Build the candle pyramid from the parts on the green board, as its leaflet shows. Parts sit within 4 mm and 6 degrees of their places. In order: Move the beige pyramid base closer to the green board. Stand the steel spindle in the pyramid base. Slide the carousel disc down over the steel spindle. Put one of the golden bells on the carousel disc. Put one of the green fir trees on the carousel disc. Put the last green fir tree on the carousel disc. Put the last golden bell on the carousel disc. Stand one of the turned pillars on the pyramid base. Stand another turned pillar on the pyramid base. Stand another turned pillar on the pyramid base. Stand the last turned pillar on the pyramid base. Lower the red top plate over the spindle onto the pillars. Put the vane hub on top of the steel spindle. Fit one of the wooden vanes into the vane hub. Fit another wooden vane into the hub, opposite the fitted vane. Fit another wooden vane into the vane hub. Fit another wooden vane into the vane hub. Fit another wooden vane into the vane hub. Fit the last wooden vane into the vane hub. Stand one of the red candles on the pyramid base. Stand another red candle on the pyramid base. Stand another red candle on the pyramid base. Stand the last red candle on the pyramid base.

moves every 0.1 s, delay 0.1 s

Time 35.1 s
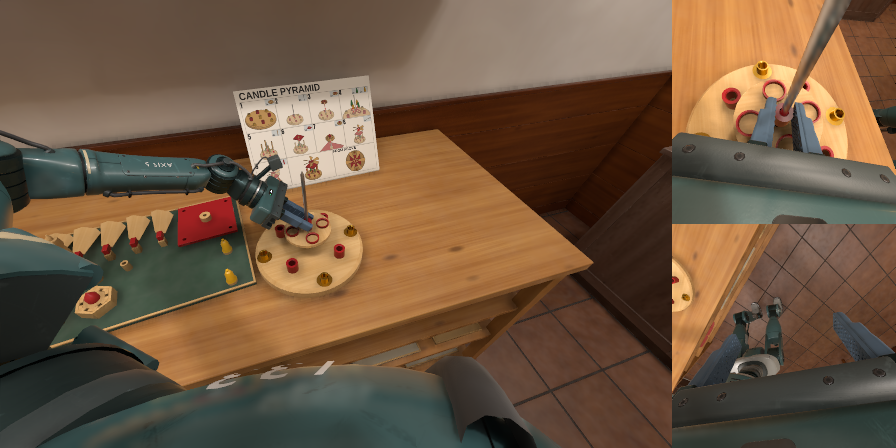C546 R598509287500600499592500462110e603478216 L484613364579561498498500400019e395546316 E523546

L500508501
L500505501
hold
hold
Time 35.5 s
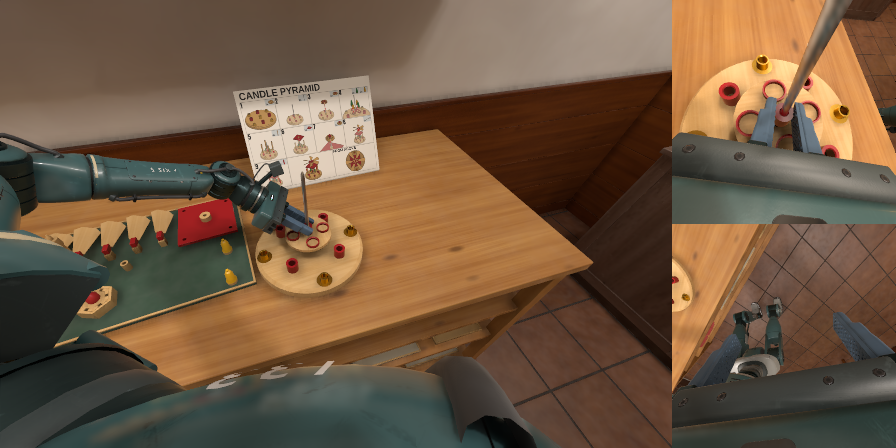C546 R598509287500600499592500462110e603478216 L484616364579561498498500400019e395547316 E523546

L499501501501499500512
hold
hold
L500501501500500501500
